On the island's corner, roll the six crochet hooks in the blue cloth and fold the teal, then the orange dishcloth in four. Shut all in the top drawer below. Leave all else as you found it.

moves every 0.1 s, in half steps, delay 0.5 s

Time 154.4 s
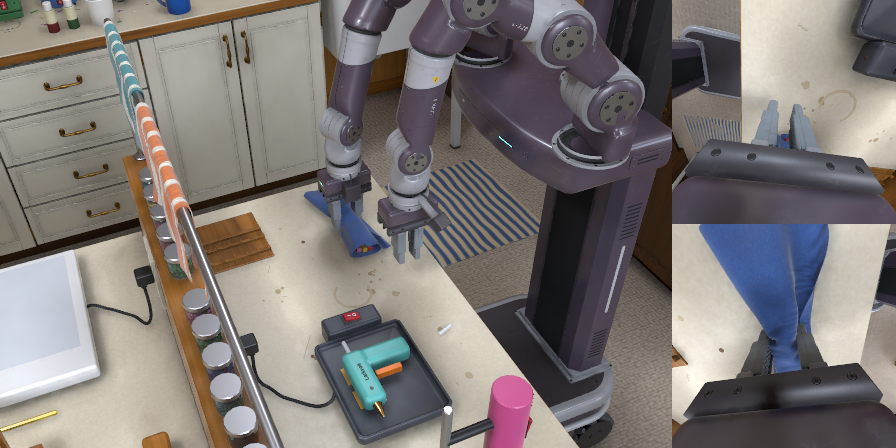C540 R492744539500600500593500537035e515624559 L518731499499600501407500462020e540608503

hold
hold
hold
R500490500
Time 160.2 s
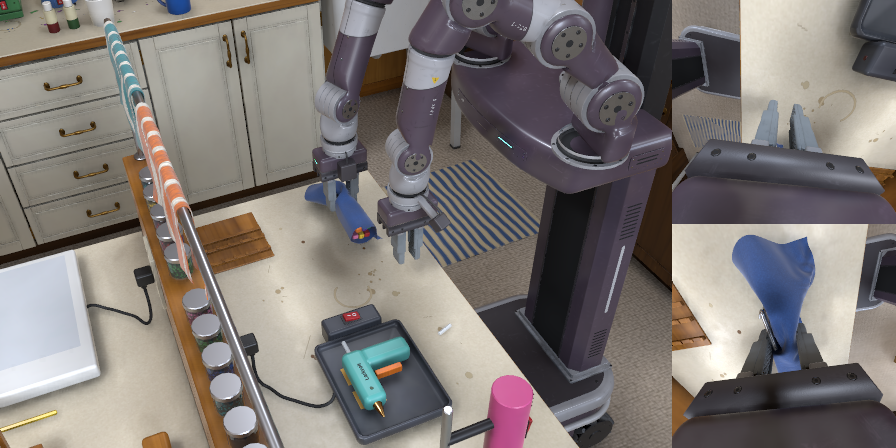C540 R490731539499600500593501537035e518615563 L518731499499600501407500462020e540607503

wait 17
R500506500
R497516500
R497520500
R497520500
R496520498
R497520500
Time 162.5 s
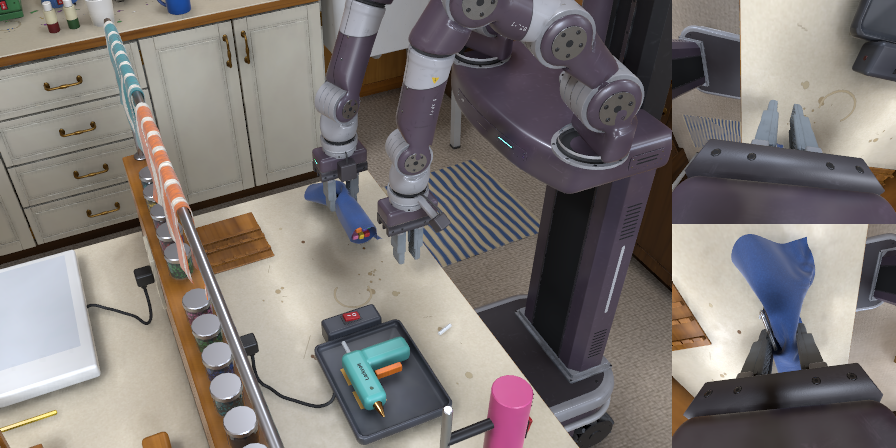C540 R490731539499600500593501537035e518615563 L518731499499600501407500462020e540607503

R497518500
R497518500
R496518498
R497518500499498498500
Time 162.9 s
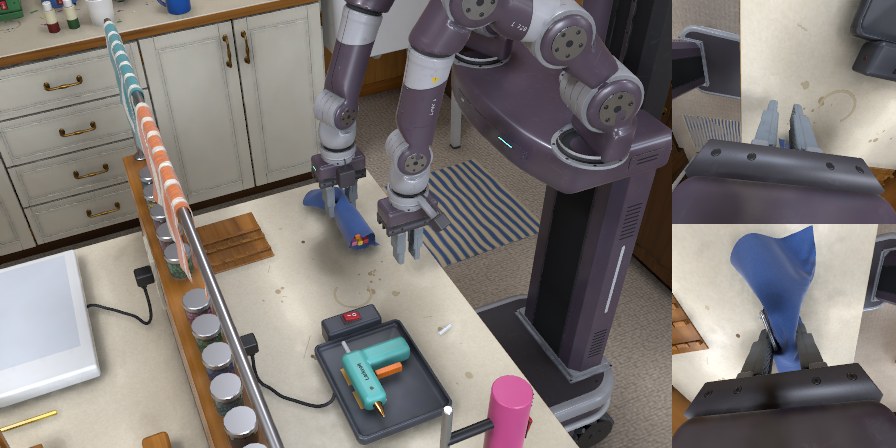C540 R489736538500600500593500537035e516619561 L518731499499600501407500462020e540607503

R497510500
R500502500
hold
hold
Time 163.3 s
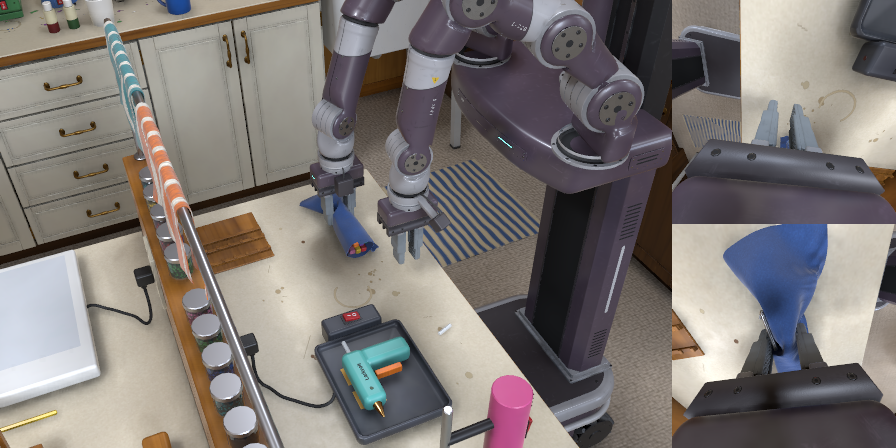C540 R488741538500600500593500537035e514623560 L518731499499600501407500462020e540607503

hold
R501500502
hold
R501502502500502503500
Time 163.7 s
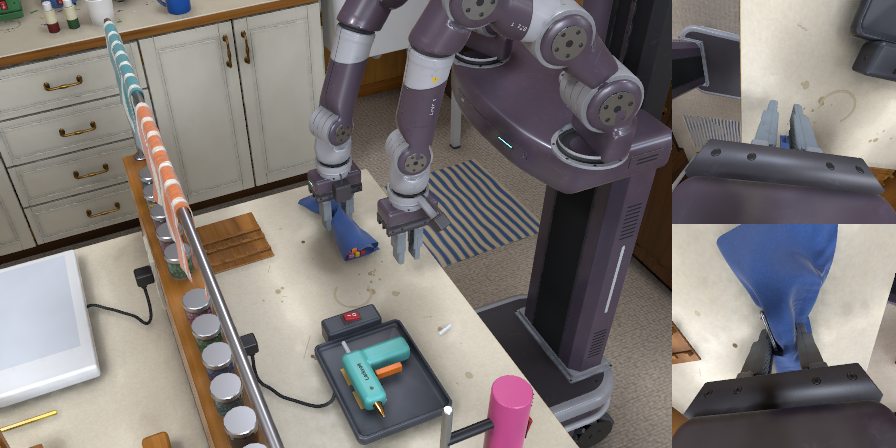C540 R488743538501600500592500538035e513625560 L518731499499600501407500462020e540607503

R500502500
R501502502
R501502502
R501504502
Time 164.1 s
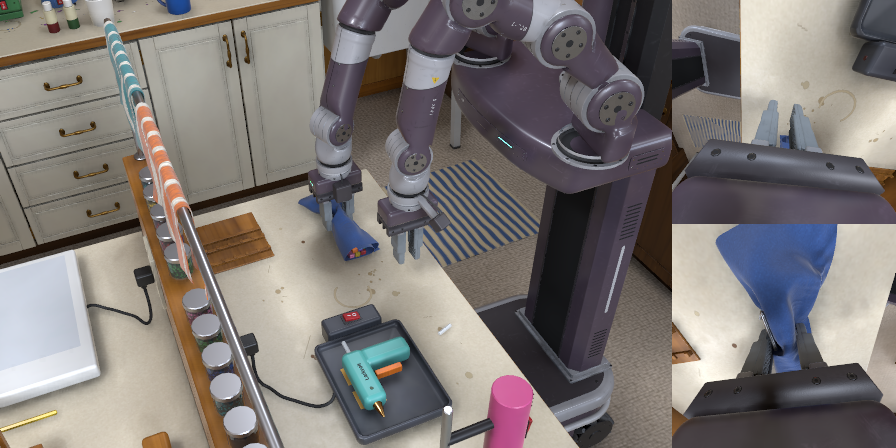C540 R488743538501600500592500538035e513625560 L518731499499600501407500462020e540607503

hold
R502502499501500502500
hold
R501500502
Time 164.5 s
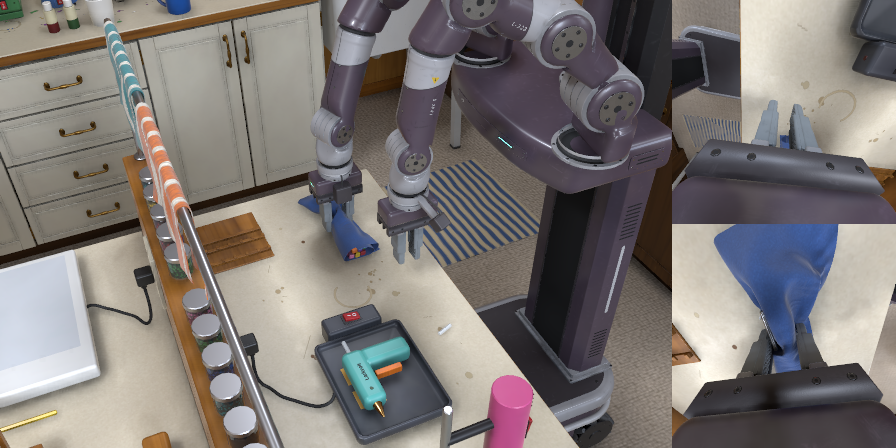C540 R488744538500600500593500537035e513626560 L518731499499600501407500462020e540607503

R501498502
hold
hold
hold
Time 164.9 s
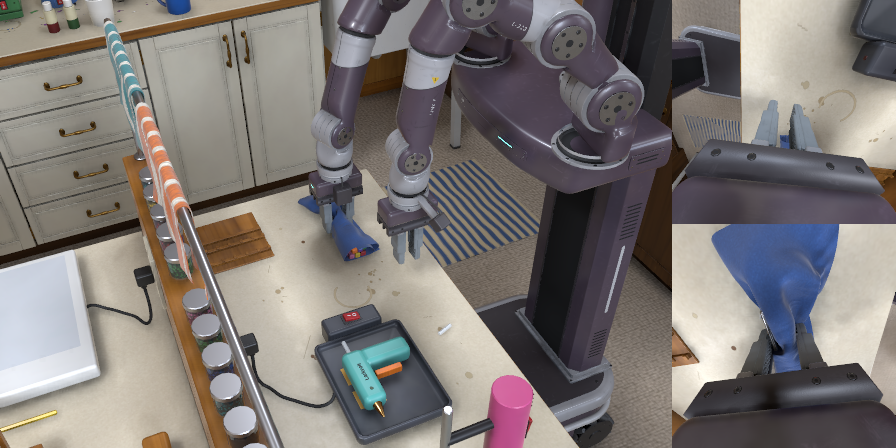C540 R488745538499600500593500537035e513626559 L518731499499600501407500462020e540607503

hold
hold
R501500502500500500510
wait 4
R501498502500500500491
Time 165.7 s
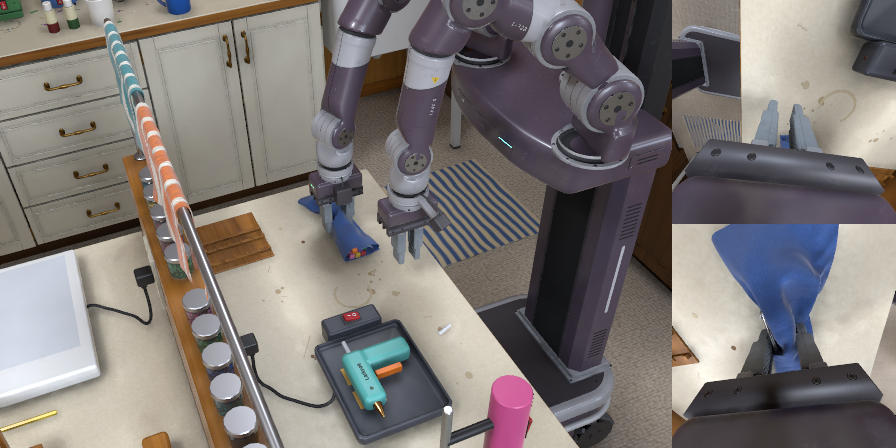C540 R488745538499600500593500537037e513626559 L518731499499600501407500462020e540607503

hold
hold
hold
hold
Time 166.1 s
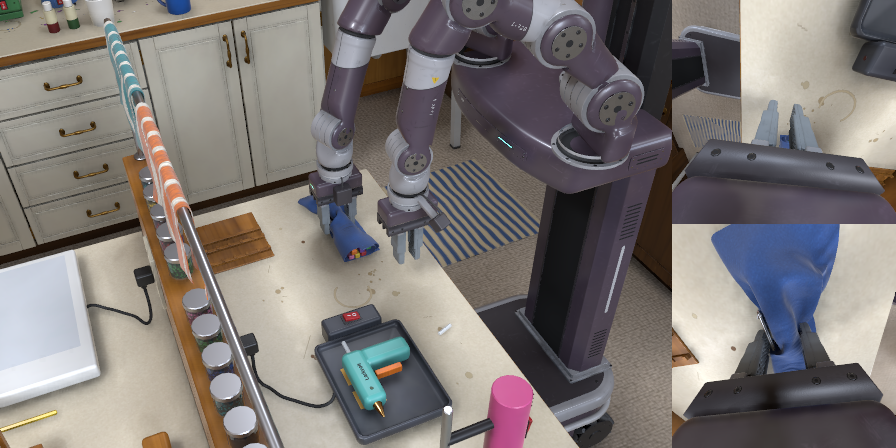C540 R488745538499600500593500537045e513626559 L518731499499600501407500462020e540607503

R501498502500500500504
hold
R500498500500500500505
hold
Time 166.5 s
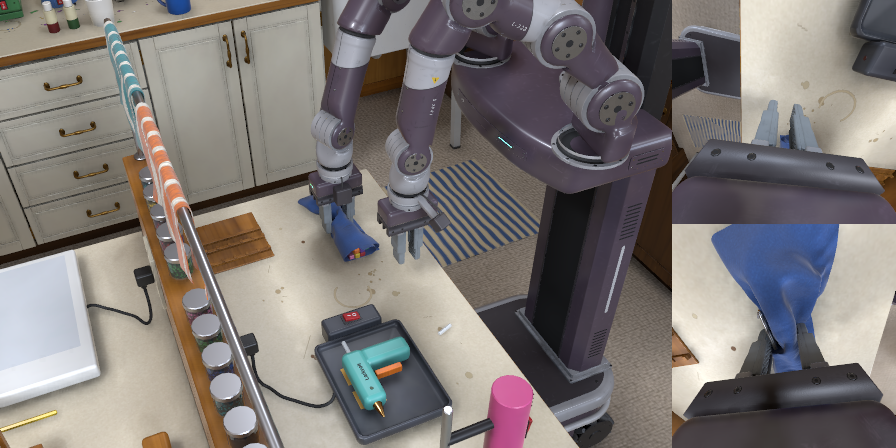C540 R488745538500600500593500537037e513626559 L518731499499600501407500462020e540607503

R503498500500500500504
hold
R501498502500500500505
hold
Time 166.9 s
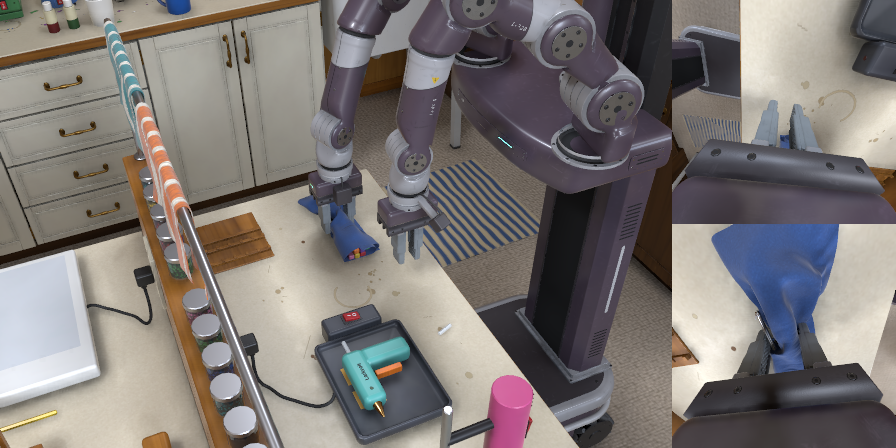C540 R488745538500600500593500537045e513626559 L518731499499600501407500462020e540607503

R501498502498500501504
hold
R503498500500500500505
hold
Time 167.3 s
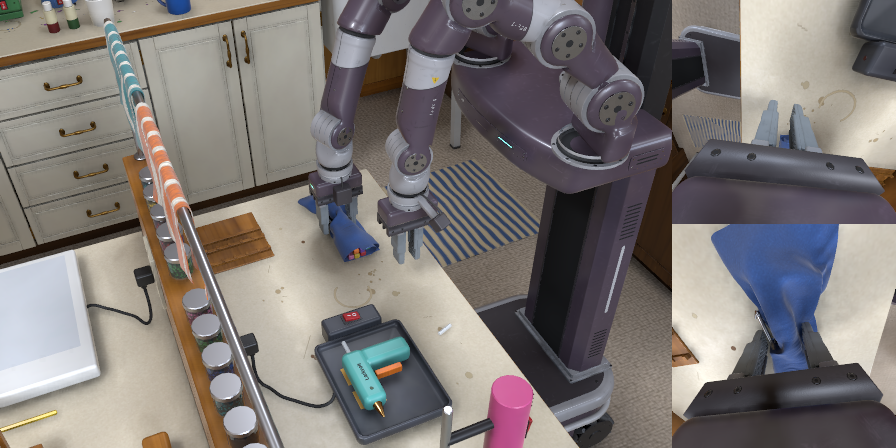C540 R488745538500600501593500537054e513626559 L518731499499600501407500462020e540607503

R501500502500500500504
hold
R501498502500500500505
hold
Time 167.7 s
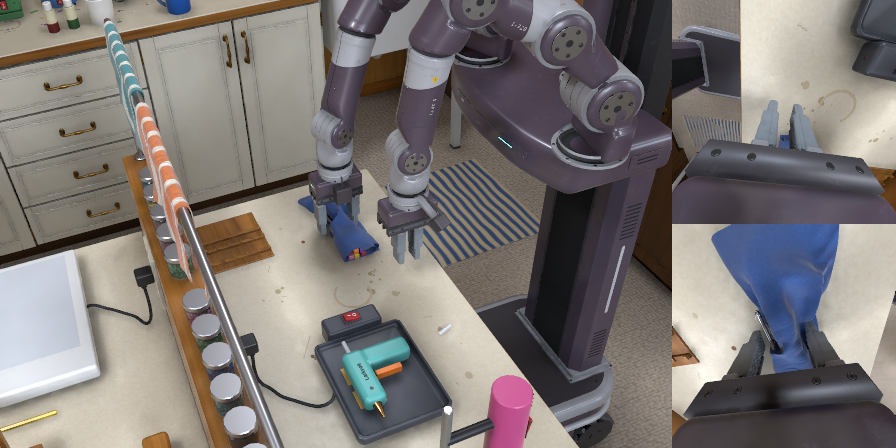C540 R488744538500600500593500537063e513626559 L518731499499600501407500462020e540607503

hold
hold
R500486500
R500474500
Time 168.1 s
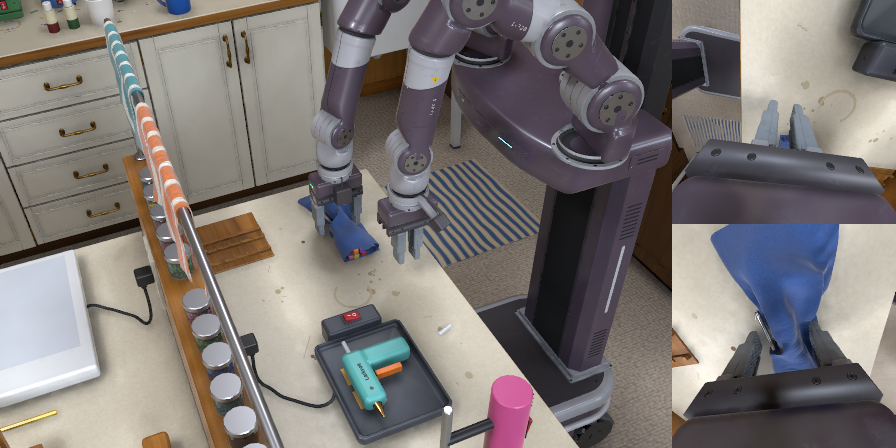C540 R488745538500600500593500537072e513626559 L518731499499600501407500462020e540607503

R503468500
R503468500
R500468500
R501470502
R501470502
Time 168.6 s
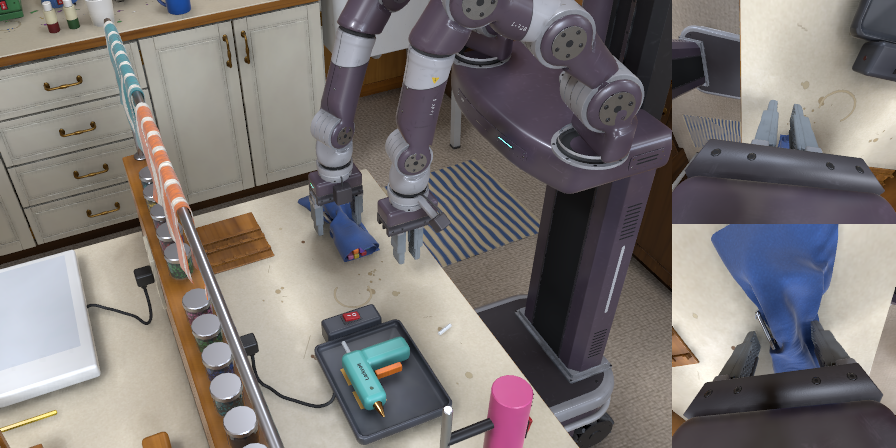C540 R488743538500600500593500537072e514624560 L518731499499600501407500462020e540607503

R501468502
R501468502
R503472500
R503482500
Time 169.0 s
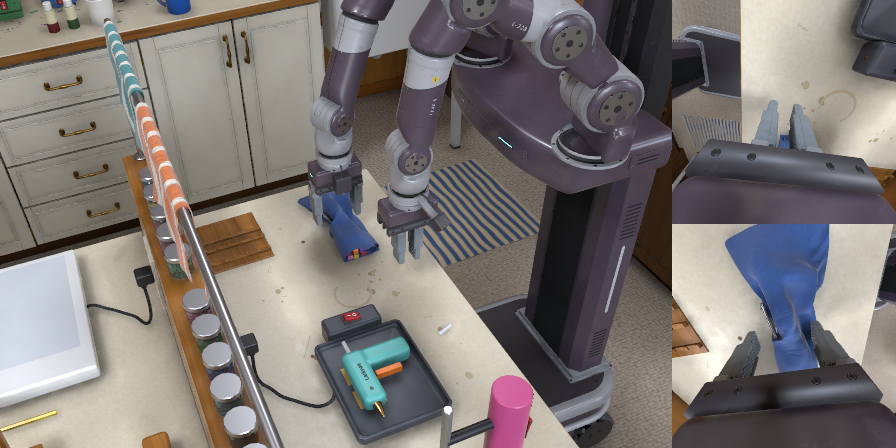C540 R488737538500600500593500537072e515620561 L518731499499600501407500462020e540607503

R501492502
hold
R500498500
R501500504500500500492 L500498503500500500507
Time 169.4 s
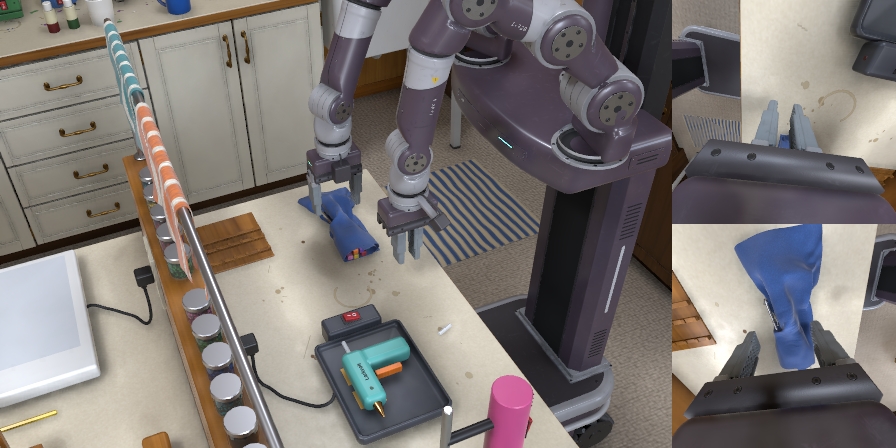C540 R488730538500600500593500537072e518615563 L518731499499600501407500462020e540607503

R502502522 L495500509
R504504540500500500493 L489500519500500500513
R503506549 L486500524
R503506552500500500493 L484500525498500501507
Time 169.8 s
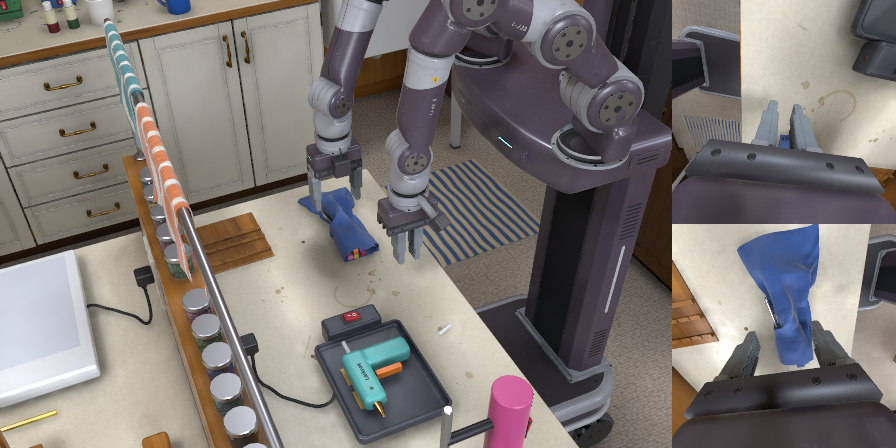C540 R488728538500600500593500537072e518614564 L518731499499600501407500462020e540607503

R503506552 L483500524
R504506550500500500492 L485500523500500500507
R504506550 L485500523
R503506549500500500493 L485500523500500500506
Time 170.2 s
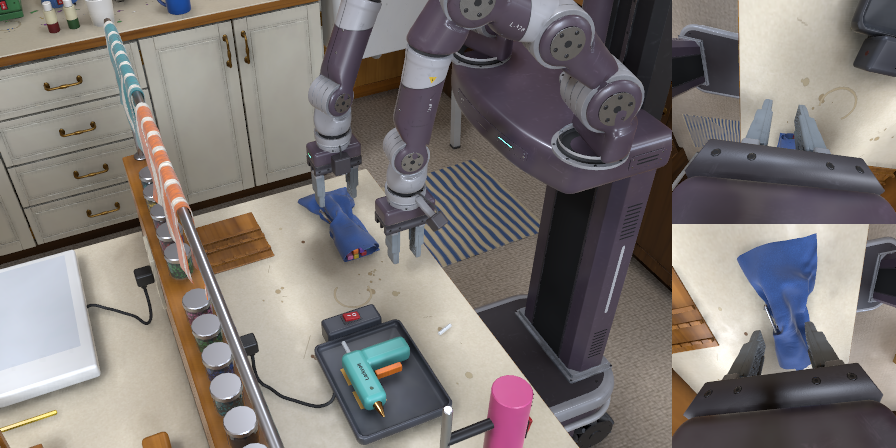C540 R488729543500600500593500537057e517613567 L516731502500600501407500462033e539608505

R503508549 L485500523
R503506549500500500493 L483500524500500500507
R504504550 L485500523
R504506546 L486500521
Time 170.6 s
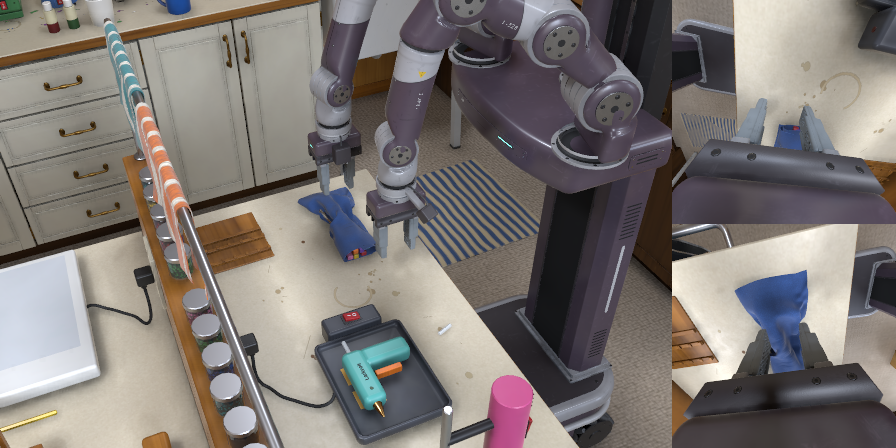C540 R488731553500600500593500537042e515612571 L513731506500600500407500462047e537609508

R504504527 L493500513
hold
hold
R502498499
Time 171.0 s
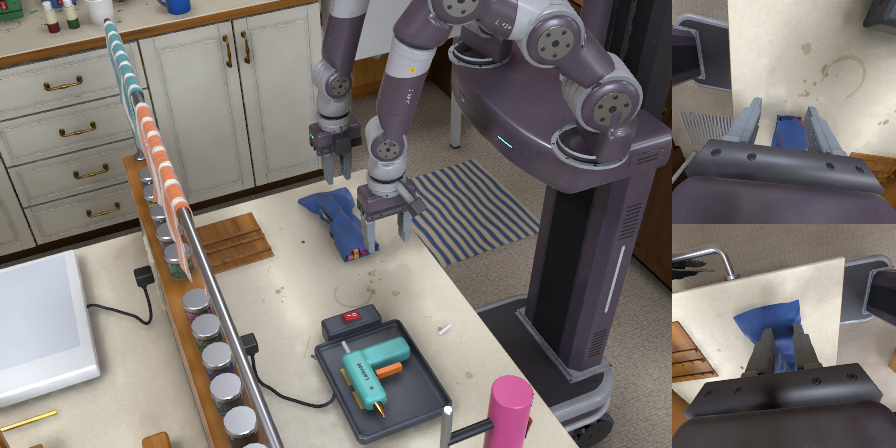C540 R488733565500600499593500537028e513612579 L509732512500600500407500462060e536611513

R503498500500500500497 L500498503500500500493
R503502497 L497502525
R506506495500500500497 L495506548498500501493
R508508494 L494508556
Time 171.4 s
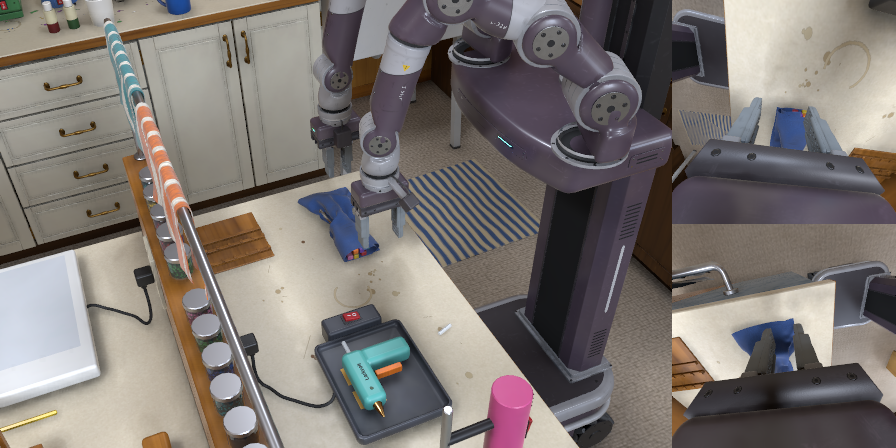C540 R489734570500600499593500537028e512612581 L507732514500600500407500462060e535611514

R509510492501500502500 L496508552500500500493
R508510491 L496510547
R508510491500500500496 L496512539501502502493
R508510494500500500500 L499512531
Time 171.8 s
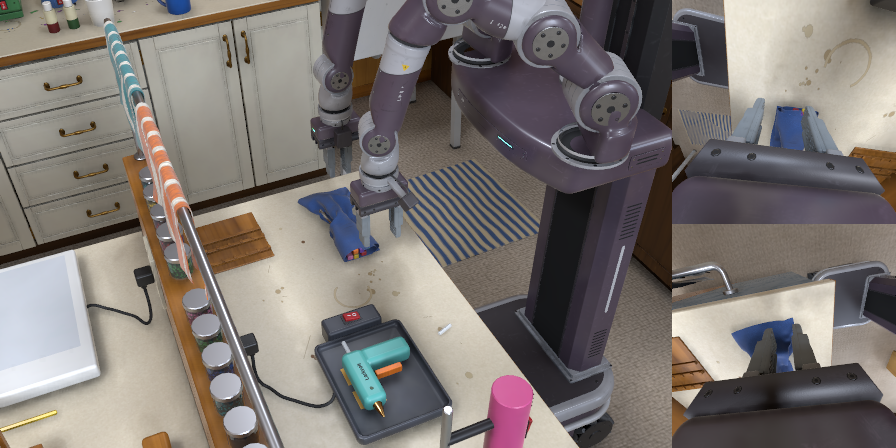C540 R489734569500600499593500537024e512612580 L507733518500600500407500462046e535612518

R507510497 L500512526500500500493
R507510497 L502514519
R507510497 L503514513501500502495
R506512495 L502516512
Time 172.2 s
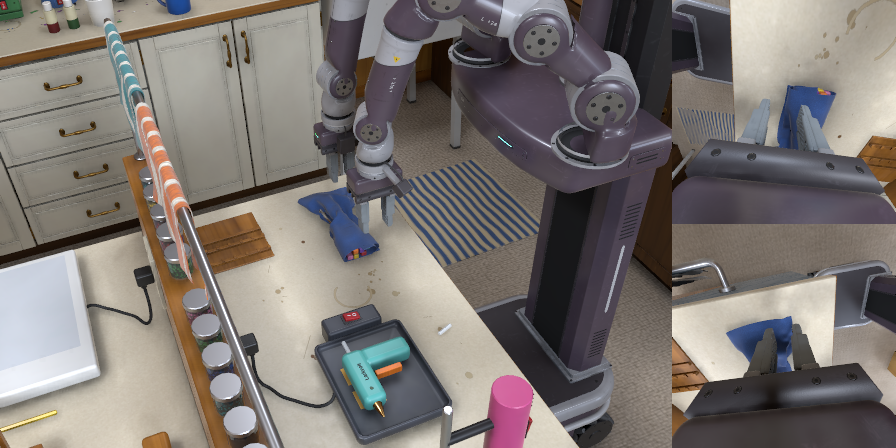C540 R490736567500600500593500537020e512614578 L505735529500600499407500462032e533615525

R506512495 L502518509
R506512498 L502520506
R504512499 L504520505
R504508499
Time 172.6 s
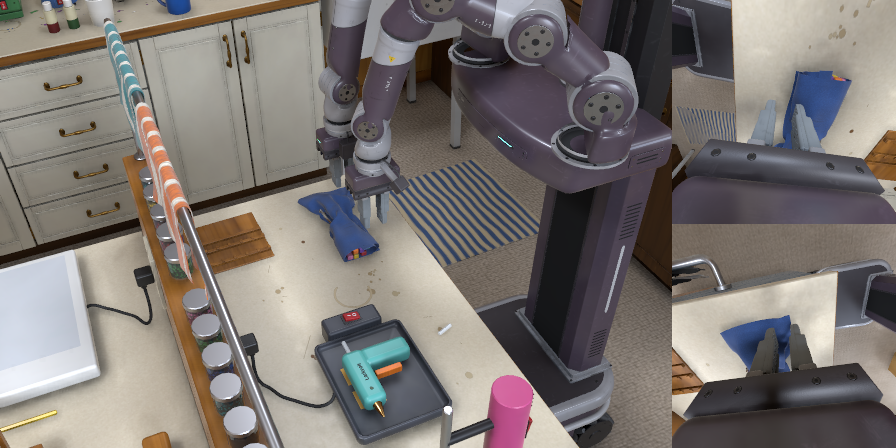C540 R491739567500600500593500537020e511616577 L505738534500600499407500463020e532618528

L503502500
hold
hold
hold
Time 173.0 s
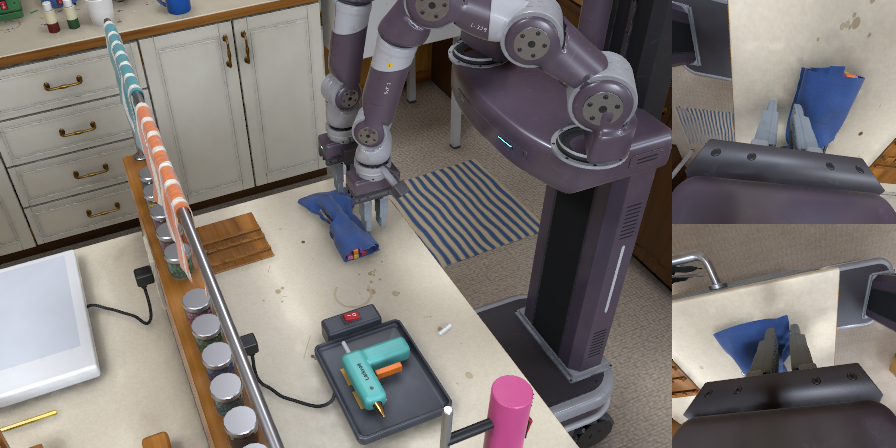C540 R492742566500600500593500537020e510619575 L505743535500600500407499463020e531621530

hold
hold
hold
hold
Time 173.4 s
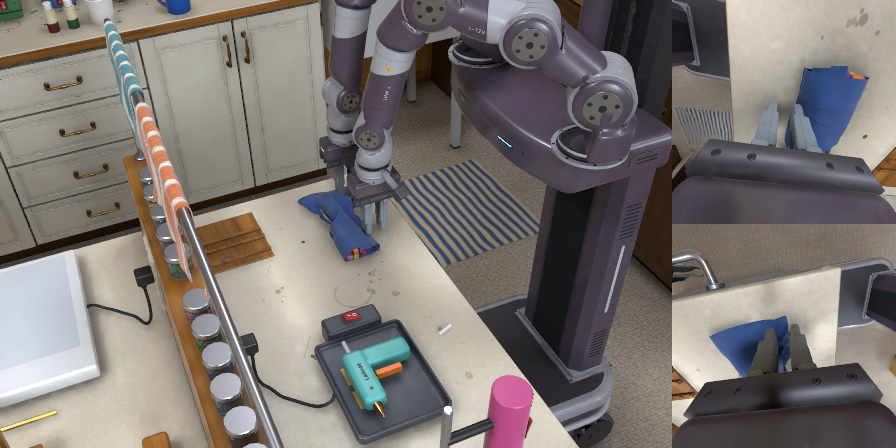C540 R493743566500600500593500537020e510619575 L505744536499600500407499463020e530622530

hold
R502498499
hold
hold
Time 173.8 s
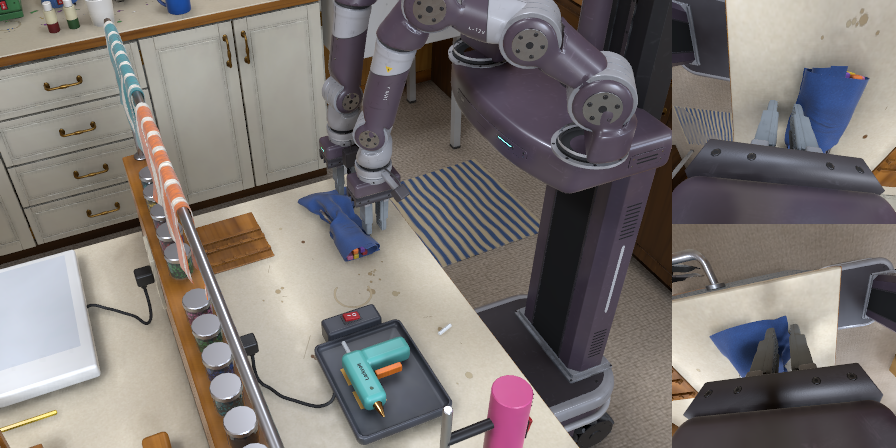C540 R493743566500600500593500537020e510619575 L505744536499600500407499463020e530622530

hold
L497502500502500499500
L496506501500498497500
hold
L500500500500500500500
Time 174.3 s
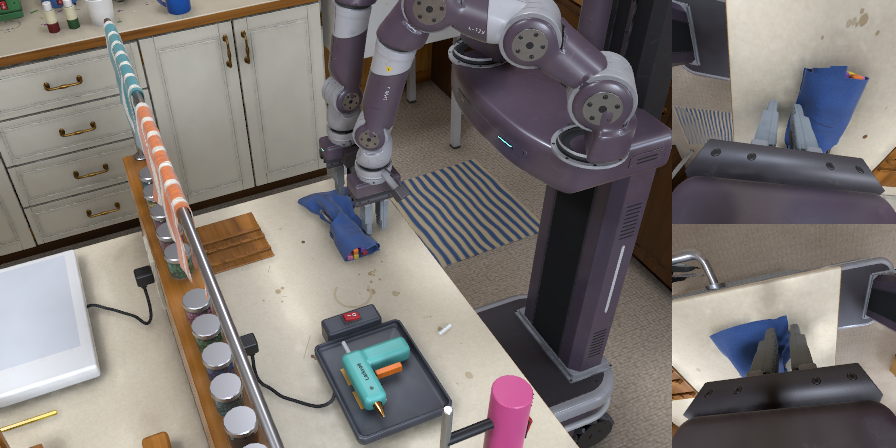C540 R492743566500600500593500537020e510619575 L505744536499600500407499463020e530622530

hold
hold
hold
hold
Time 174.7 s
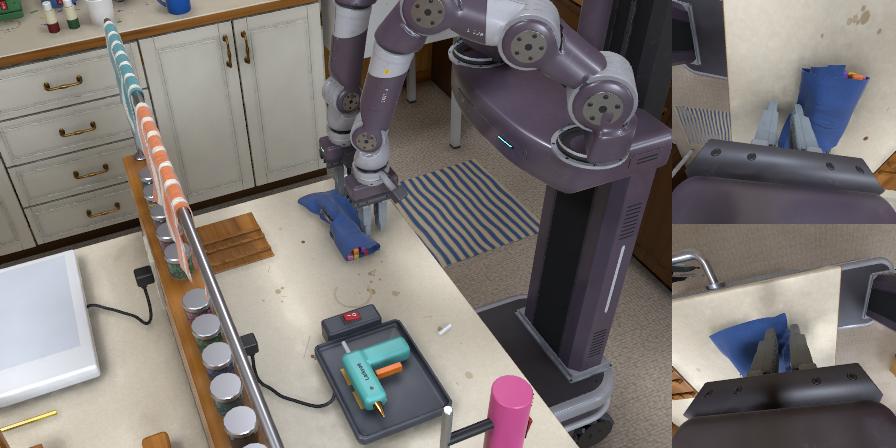C540 R492743566500600500593500537020e510619575 L504745536501600500408501462020e530623530

hold
L503500500
L503502500
hold
L502502499
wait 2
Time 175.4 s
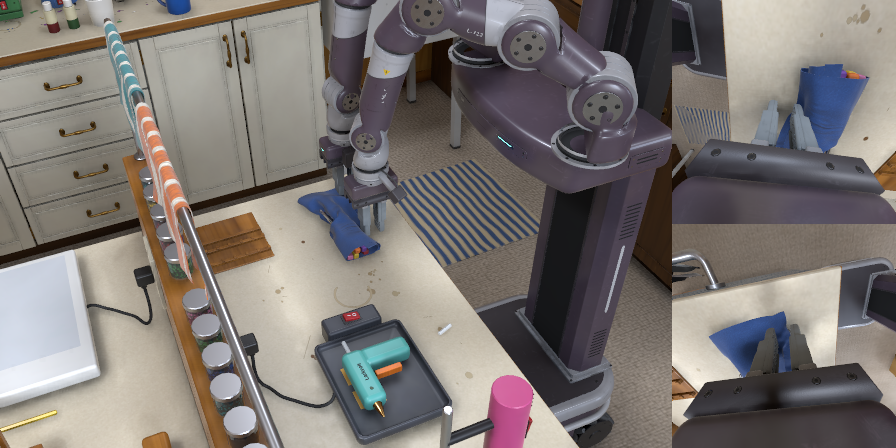C540 R492743566500600500593500537020e510619575 L504745536501600500407501462020e530623530

hold
hold
L504500502
L508500504
L512502503
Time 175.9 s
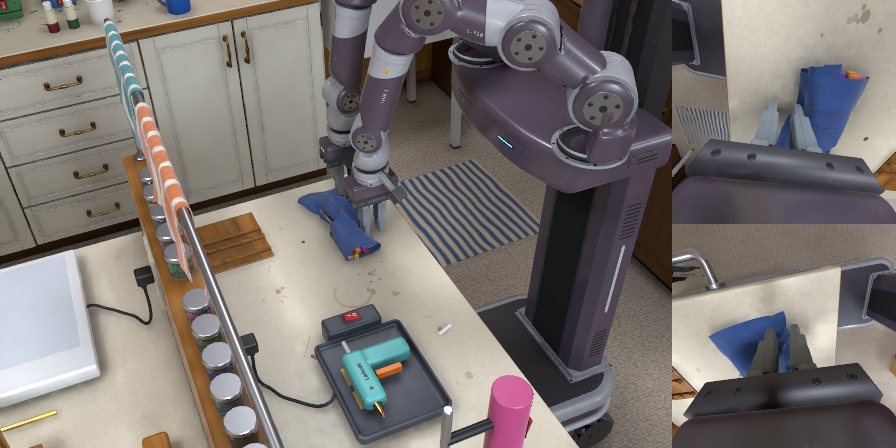C540 R493743566500600500593500537020e510619575 L504745536500600500407500462020e530623530

L514502504
L517500505
L517500505
L515502503
L514502504
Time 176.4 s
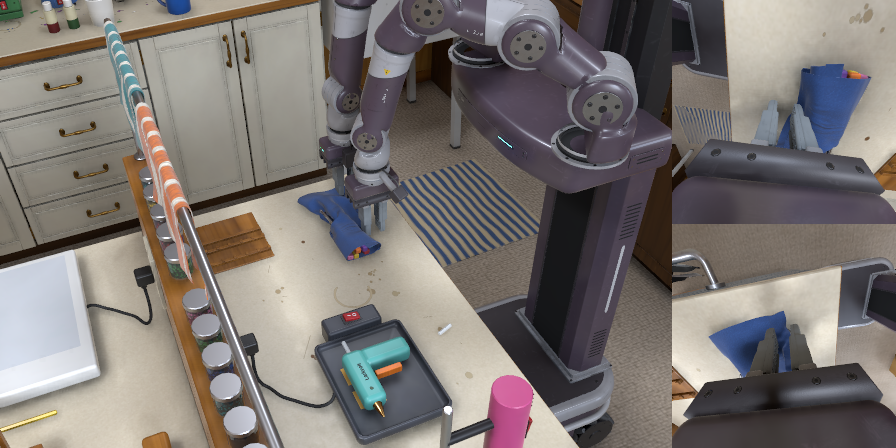C540 R492743566500600500593500537020e510619575 L505745536500600500407500462021e530623530

L517500505
L517502505
L512502503
hold
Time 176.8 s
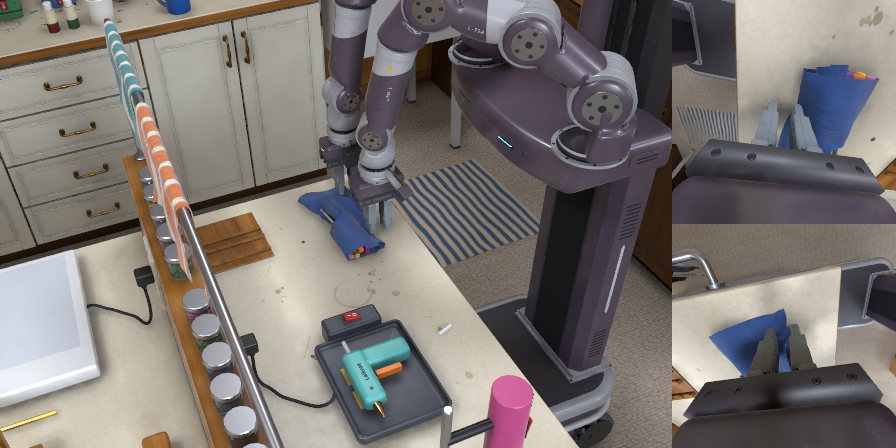C540 R493743566500600500593500537020e510619575 L507745537500600500407500462021e531622531

hold
hold
R503490500 L506490501
R503484500 L506480501
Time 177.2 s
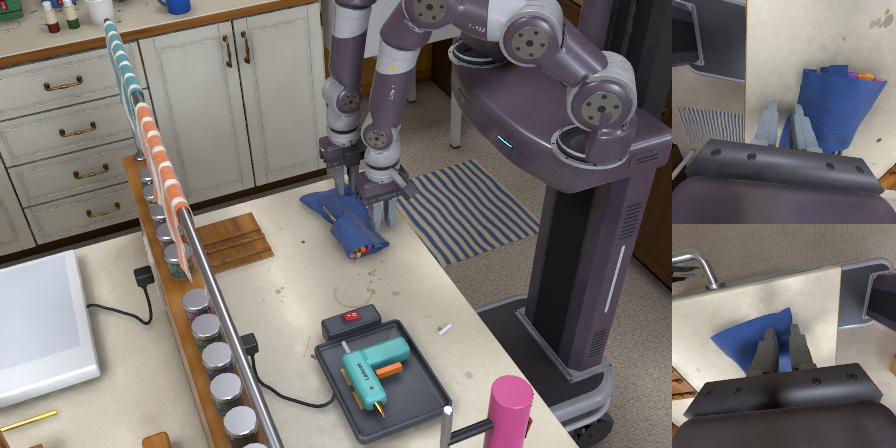C540 R493743566500600500593500537020e510619575 L510745538500600500407500462021e531622532

R502486499 L503478500
R503490500 L500482497500500500497
R506494501 L498486481500500500497
R508498504 L497490467
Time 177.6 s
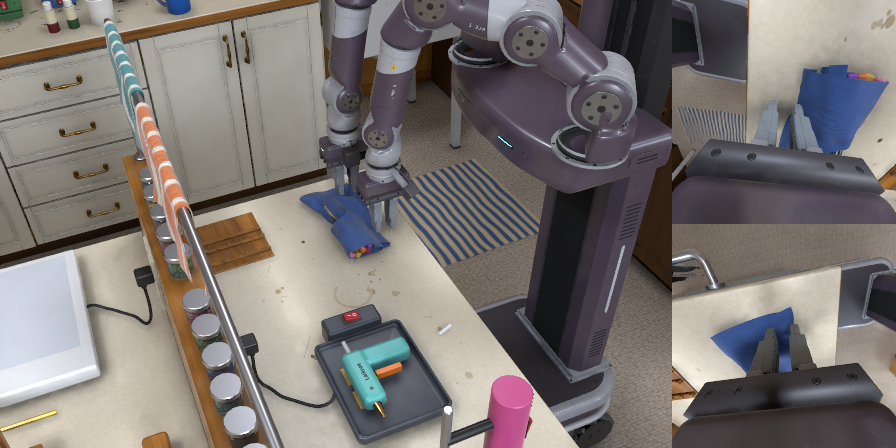C540 R493742566500600500593500537020e510618575 L510744538500600500407500462020e532621532

R509500505 L495494458
R509498505 L496496460
R507500502 L497500474
R504504502 L500504487
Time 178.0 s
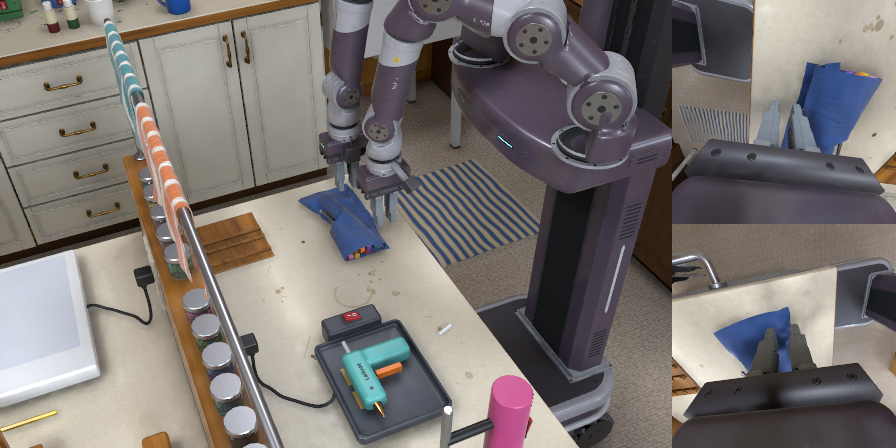C540 R493740566500600500593500537020e511617576 L510740537500600500407500462017e533618531

R503508500 L502510496
R502508499 L502512499
R502506499
L502502499
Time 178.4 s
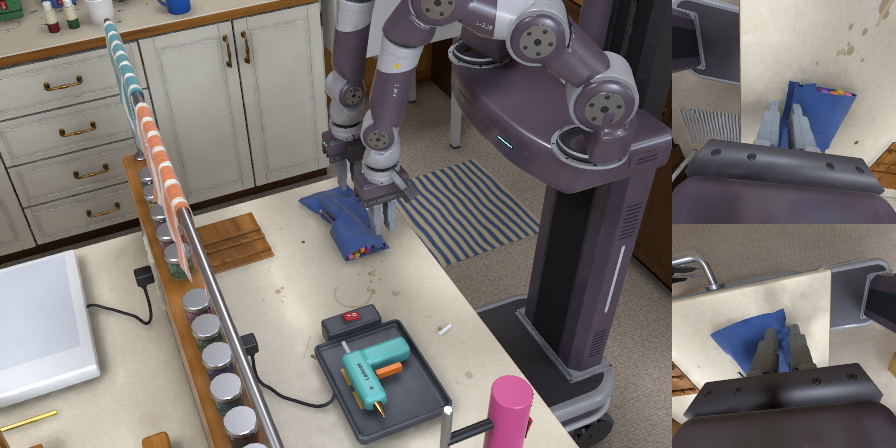C540 R494740567500600500593500537020e512616576 L509740529501600500407501462017e532617525

hold
hold
hold
R498502501 L503502500
